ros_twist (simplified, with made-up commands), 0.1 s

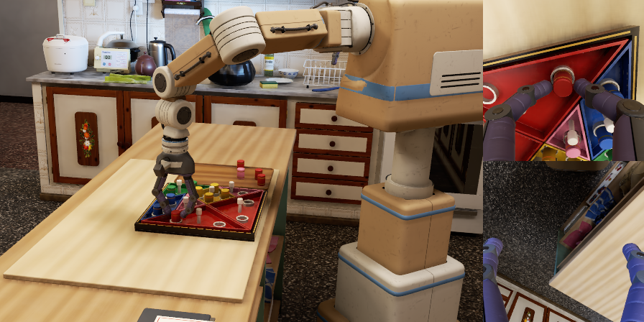R 400 -89 1172, 0 0 -100, 0 100 0, 126, tips 0 -74 146, 0 74 147. L 92 639 894, 0 0 -100, 73 69 0, 23, tips 0 20 146, 0 -20 147. Base. Camera -1087 1093 1430, 84 -45 -31, -46 -89 3

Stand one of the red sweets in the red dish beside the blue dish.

right_twist: {linear: {x: 0.000, y: 0.000, z: 0.000}, angular: {x: 0.00, y: 0.00, z: 0.00}}
right_gripper: {position: 0.126}
right_thumb: {thumb_x: 0.000, thumb_y: 0.000, thumb_z: 0.000}
right_index: {index_x: 0.000, index_y: 0.000, index_z: 0.000}
left_twist: {linear: {x: 0.001, y: 0.002, z: 0.056}, angular: {x: 0.00, y: 0.00, z: 0.00}}
left_gripper: {position: 0.038}
left_thumb: {thumb_x: 0.000, thumb_y: 0.000, thumb_z: 0.000}
left_index: {index_x: 0.000, index_y: 0.000, index_z: 0.000}
cmd_vel: {linear: {x: 0.000, y: 0.000}, angular: {z: 0.00}}
